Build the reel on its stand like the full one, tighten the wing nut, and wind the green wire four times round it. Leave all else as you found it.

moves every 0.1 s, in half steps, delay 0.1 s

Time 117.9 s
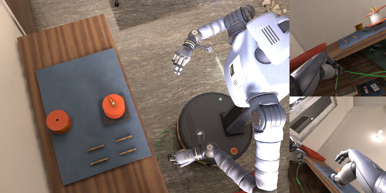C569 R546855423459553426474415454043t515518624i524576625m506575625r490540566l479539559e640843505 L537897321454588505584542535000t516456625i524449626m507452626r490457556l478458551e626831271

L497462486496502469500
L497462486497500468500
L500464487497500468500
L497460486498502470500
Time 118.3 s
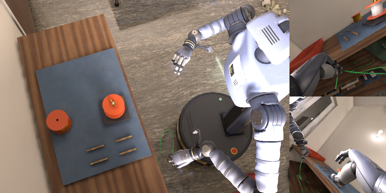C569 R546855423459553426474415454043t515518624i524576625m506575625r490540566l479539559e640843505 L537889318476597502592522533000t516456625i524449626m507452626r490457556l478458551e622823266

L496456484497502472500
L494448483497500475500
L491440482498500479500
L490430480499500485500
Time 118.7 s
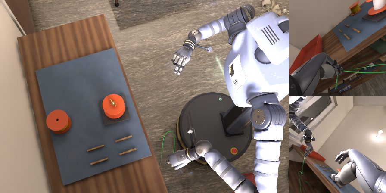C569 R546855423459553426474415454043t515518624i524576625m506575625r490540566l479539559e640843505 L537878314494600500595505532000t516456625i524449626m507452626r490457556l478458551e618816264

L488422479499500489500
L484414477499500494500
L481408476500502496500
L481404480499504498500
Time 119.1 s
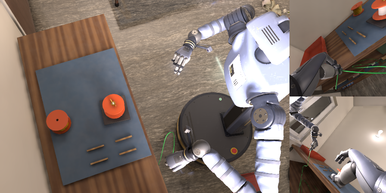C569 R546855423459553426474415454043t515518624i524576625m506575625r490540566l479539559e640843505 L534859309500600500595500532000t516456625i524449626m507452626r490457556l478458551e617808261

L483402484497506499500e490466494
L484404490496510500500e485472496
L487404495496514500500e485476496
L488406504494518501500
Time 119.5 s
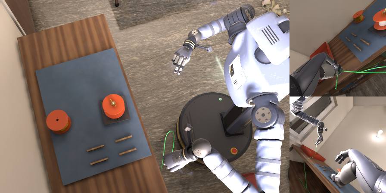C569 R546855423459553426474415454043t515518624i524576625m506575625r490540566l479539559e640843505 L530838307500600497597501524000t516456625i524449626m507452626r490457556l478458551e614802260

L489408510491522500500
L490408516491526500500
L492408520489528501500
L495410521488530499500
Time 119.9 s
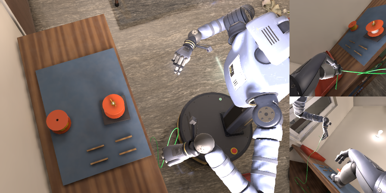C569 R546855423459553426474415454043t515518624i524576625m506575625r490540566l479539559e640843505 L528817309498599490600503505000t516456625i524449626m507452626r490457556l478458551e606799261

L495410522488530499500
L493410521489528501500
L493410521489528501500
L495412522489530501500
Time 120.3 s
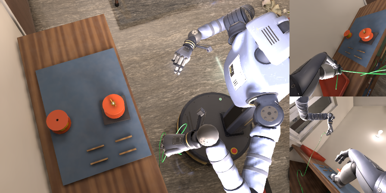C569 R546855423459553426474415454043t515518624i524576625m506575625r490540566l479539559e640843505 L527797314495598482598502483000t516456625i524449626m507452626r490457556l478458551e593795265

Re500498500 L498414523487528502500e457452517
L499416525488528504500e470440515
L500422522491526504500e485440510
L500452513495514503500e496460504
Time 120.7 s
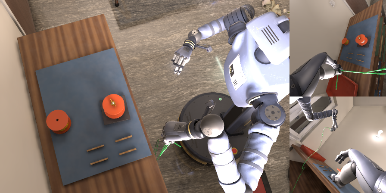C569 R546855423459553426474415454043t515518624i524576625m506575625r490540566l479539559e640843505 L526778319488596475592502462000t516456625i524449626m507452626r490457556l478458551e586783268

L500484504498504501500
L500500500
L499502498502500499500
hold
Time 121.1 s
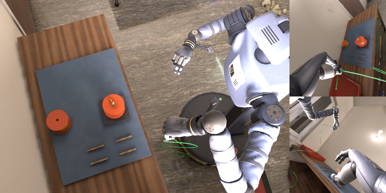C569 R546855423459553426474415454043t515518624i524576625m506575625r490540566l479539559e640843505 L526776319487596475592502460000t516456625i524449626m507452626r490457556l478458551e585781269

hold
hold
hold
L501466511496512502500
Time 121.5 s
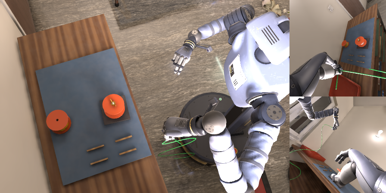C569 R546855423459553426474415454043t515518624i524576625m506575625r490540566l479539559e640843505 L526776319487596475592502460000t516456625i524449626m507452626r490457556l478458551e585781269

L504432522492522506500e486450516
L506422530490526507500e492440515
L508424530490526507500e495442516
L507426528493524508500e490448521
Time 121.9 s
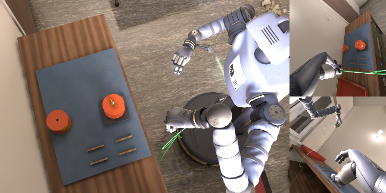C569 R546855423459553426474415454043t515518624i524576625m506575625r490540566l479539559e640843505 L527761325478593472583503444000t516456625i524449626m507452626r490457556l478458551e583769272

L507426528493524508500
L508428530493526508500e486458525
L508428530494526510500e500450522
L508430530492524511500e497450526
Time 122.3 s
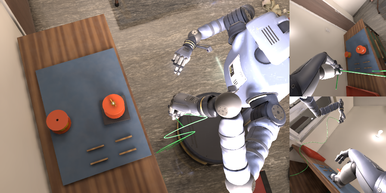C569 R546855423459553426474415454043t515518624i524576625m506575625r490540566l479539559e640843505 L528744331466590472570504429000t516456625i524449626m507452626r490457556l478458551e581759277

L510430529493522508500e490456529
L507434528495520507500
L504440527496518506500
L504446527497518504500e496462529
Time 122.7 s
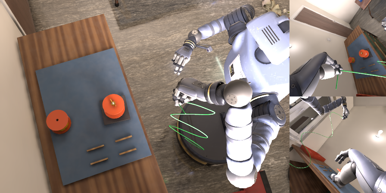C569 R546855423459553426474415454043t515518624i524576625m506575625r490540566l479539559e640843505 L529729338457587474558504418000t516456625i524449626m507452626r490457556l478458551e578750284

L507448528497516504500e510458524
L508450525500512504500e508462525
L506454526502510504500e500468527
L503460525503508501500
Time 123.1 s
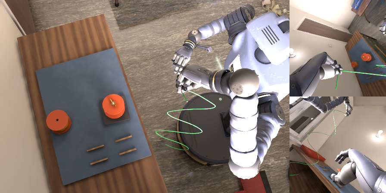C569 R546855423459553426474415454043t515518624i524576625m506575625r490540566l479539559e640843505 L531718344452585479549505413000t516456625i524449626m507452626r490457556l478458551e579741290

L503464525504504498500
L503468525504502498500
L503472525505502497500
L504474522507500496500
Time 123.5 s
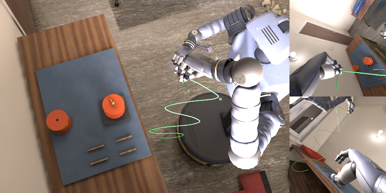C569 R546855423459553426474415454043t515518624i524576625m506575625r490540566l479539559e640843505 L531711350453587483546507412000t516456625i524449626m507452626r490457556l478458551e578736297

L502474521507500496500
L503476523505500497500
L503476523505498497500
L503474523507498496500
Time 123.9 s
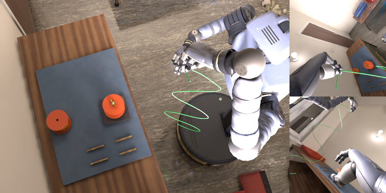C569 R546855423459553426474415454043t515518624i524576625m506575625r490540566l479539559e640843505 L532706355456589487547510412000t516456625i524449626m507452626r490457556l478458551e578732303

L503474525507500496500
L503474523507500496500
L503476523507500496500
L503476523507500496500
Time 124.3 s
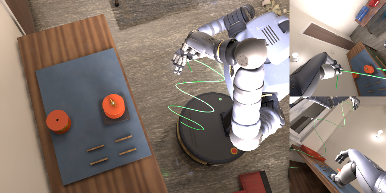C569 R546855423459553426474415454043t515518624i524576625m506575625r490540566l479539559e640843505 L533700360459591491548513413000t516456625i524449626m507452626r490457556l478458551e578728309

L503474523507498496500
L503474523507498496500
L504476522505500497500
L504482518505500497500
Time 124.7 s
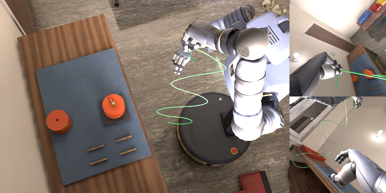C569 R546855423459553426474415454043t515518624i524576625m506575625r490540566l479539559e640843505 L533695366462592496549516414000t516456625i524449626m507452626r490457556l478458551e579723316

L502486513
L501492506502500499500
hold
hold
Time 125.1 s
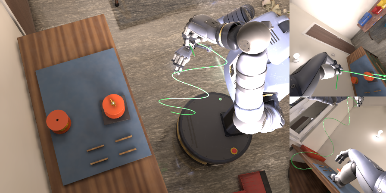C569 R546855423459553426474415454043t515518624i524576625m506575625r490540566l479539559e640843505 L534693368463593497549517415000t516456625i524449626m507452626r490457556l478458551e580722319

hold
hold
hold
hold
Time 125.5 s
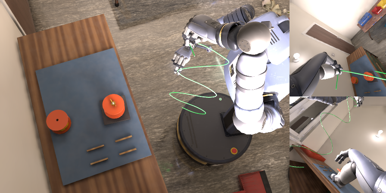C569 R546855423459553426474415454043t515518624i524576625m506575625r490540566l479539559e640843505 L534693368462593497549518415000t516456625i524449626m507452626r490457556l478458551e580722319

hold
hold
hold
hold
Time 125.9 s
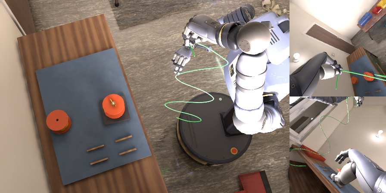C569 R546855423459553426474415454043t515518624i524576625m506575625r490540566l479539559e640843505 L534693367462593497549518415000t516456625i524449626m507452626r490457556l478458551e580722319

hold
hold
hold
hold
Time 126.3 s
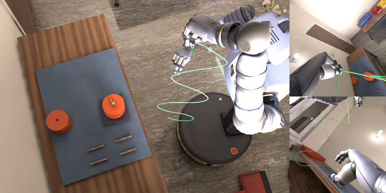C569 R546855423459553426474415454043t515518624i524576625m506575625r490540566l479539559e640843505 L534693367462593497549518415000t516456625i524449626m507452626r490457556l478458551e580722319

hold
hold
hold
hold
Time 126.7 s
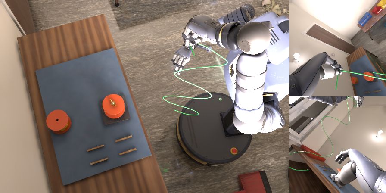C569 R546855423459553426474415454043t515518624i524576625m506575625r490540566l479539559e640843505 L534693367462593497549518415000t516456625i524449626m507452626r490457556l478458551e580722319

hold
hold
hold
hold
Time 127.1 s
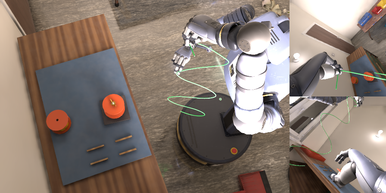C569 R546855423459553426474415454043t515518624i524576625m506575625r490540566l479539559e640843505 L534693367462593497549518415000t516456625i524449626m507452626r490457556l478458551e580722319

hold
hold
hold
hold
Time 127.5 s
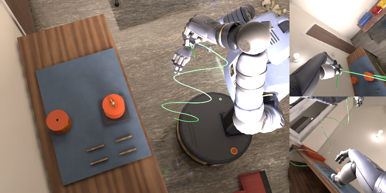C569 R546855423459553426474415454043t515518624i524576625m506575625r490540566l479539559e640843505 L534693367462593497549518415000t516456625i524449626m507452626r490457556l478458551e580722319

hold
hold
hold
hold
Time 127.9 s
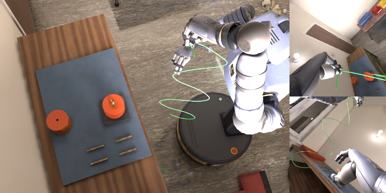C569 R546855423459553426474415454043t515518624i524576625m506575625r490540566l479539559e640843505 L534693367462593497549518415000t516456625i524449626m507452626r490457556l478458551e580722319

hold
hold
hold
hold
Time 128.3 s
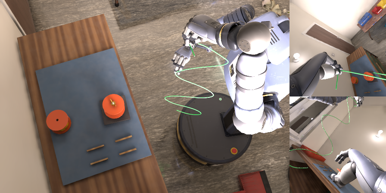C569 R546855423459553426474415454043t515518624i524576625m506575625r490540566l479539559e640843505 L534693367462593497549518415000t516456625i524449626m507452626r490457556l478458551e580722319

hold
hold
hold
hold
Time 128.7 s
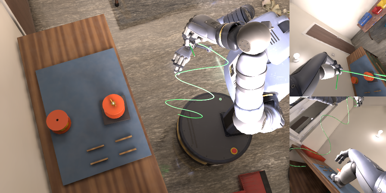C569 R546855423459553426474415454043t515518624i524576625m506575625r490540566l479539559e640843505 L534693367462593497549518415000t516456625i524449626m507452626r490457556l478458551e580722319

hold
hold
hold
hold
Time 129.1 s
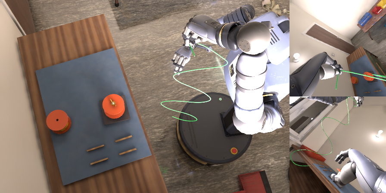C569 R546855423459553426474415454043t515518624i524576625m506575625r490540566l479539559e640843505 L534693367462593497549518415000t516456625i524449626m507452626r490457556l478458551e580722319

hold
hold
hold
hold
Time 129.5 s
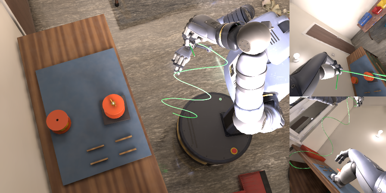C569 R546855423459553426474415454043t515518624i524576625m506575625r490540566l479539559e640843505 L534693367462593497549518415000t516456625i524449626m507452626r490457556l478458551e580722319

hold
hold
hold
hold
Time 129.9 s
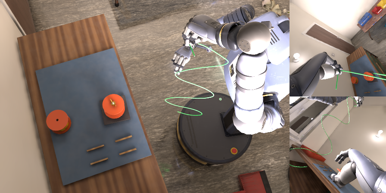C569 R546855423459553426474415454043t515518624i524576625m506575625r490540566l479539559e640843505 L534693367462593497549518415000t516456625i524449626m507452626r490457556l478458551e580722319

hold
hold
hold
hold
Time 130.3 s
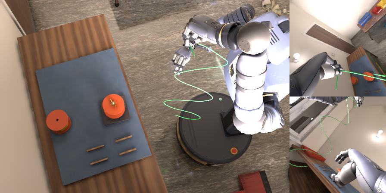C569 R546855423459553426474415454043t515518624i524576625m506575625r490540566l479539559e640843505 L534693367462593497549518415000t516456625i524449626m507452626r490457556l478458551e580722319

hold
hold
hold
hold
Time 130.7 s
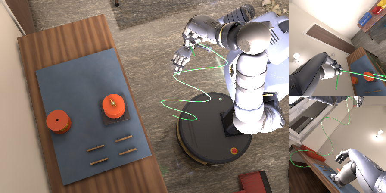C569 R546855423459553426474415454043t515518624i524576625m506575625r490540566l479539559e640843505 L534693367462593497549518415000t516456625i524449626m507452626r490457556l478458551e580722319

hold
hold
hold
hold
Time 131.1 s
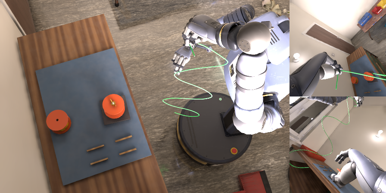C569 R546855423459553426474415454043t515518624i524576625m506575625r490540566l479539559e640843505 L534693367462593497549518415000t516456625i524449626m507452626r490457556l478458551e580722319

hold
hold
hold
hold
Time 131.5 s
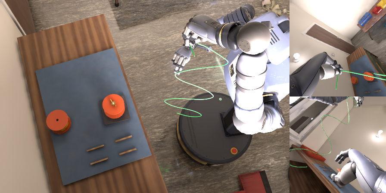C569 R546855423459553426474415454043t515518624i524576625m506575625r490540566l479539559e640843505 L534693367462593497549518415000t516456625i524449626m507452626r490457556l478458551e580722319

hold
hold
hold
hold
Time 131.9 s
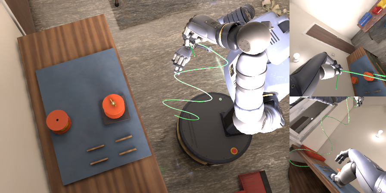C569 R546855423459553426474415454043t515518624i524576625m506575625r490540566l479539559e640843505 L534693367462593497549518415000t516456625i524449626m507452626r490457556l478458551e580722319

hold
hold
hold
hold
